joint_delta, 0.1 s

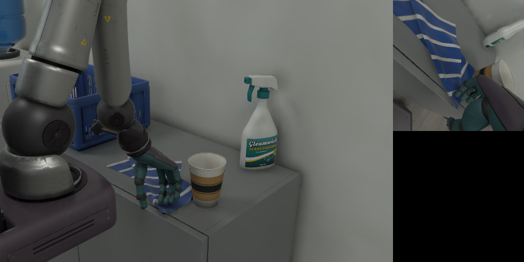R joints 1 23 10 150 45 -25 -44, 312 -2 36, -19 -22 -96, 98 -1 -20, 44, tips 15 17 124, 21 76 126, 4 76 125, -12 77 121, -28 79 110. Torso joints 720. Camera -257 -625 544, 70 61 -37, 67 -75 2

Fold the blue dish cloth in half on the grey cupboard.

R384427417462767584301499t500500500i500501500m500499501r500500500l500500500
